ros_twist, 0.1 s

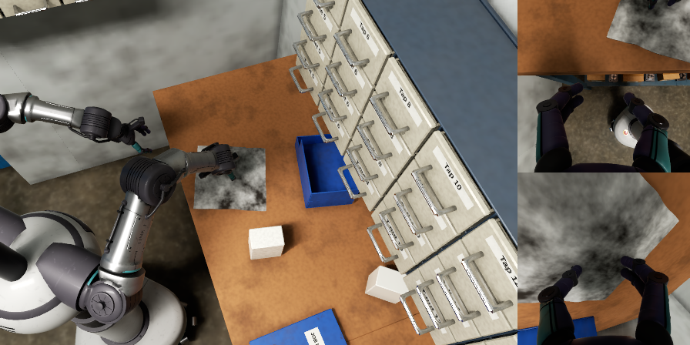R 454 -208 891, 34 11 -93, 47 84 27, 41, tips 0 -30 97, 8 23 96, -8 23 96. L 403 0 950, 40 -38 -84, -76 -65 -7, 43, tips 0 28 96, 8 -27 97, -8 -27 97. Camera -27 -482 1983, 42 15 -90, 42 -91 4

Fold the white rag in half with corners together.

right_twist: {linear: {x: 0.028, y: -0.094, z: 0.033}, angular: {x: -0.19, y: 0.19, z: -0.44}}
right_gripper: {position: 0.038}
right_thumb: {thumb_x: 0.000, thumb_y: 0.020, thumb_z: -0.004}
right_index: {index_x: 0.000, index_y: 0.000, index_z: 0.000}
right_middle: {middle_x: 0.000, middle_y: 0.000, middle_z: 0.000}
left_twist: {linear: {x: 0.013, y: -0.193, z: -0.058}, angular: {x: 0.01, y: 0.01, z: -0.37}}
left_gripper: {position: 0.043}
left_thumb: {thumb_x: 0.000, thumb_y: 0.000, thumb_z: 0.000}
left_index: {index_x: 0.000, index_y: 0.000, index_z: 0.000}
left_middle: {middle_x: 0.000, middle_y: 0.000, middle_z: 0.000}
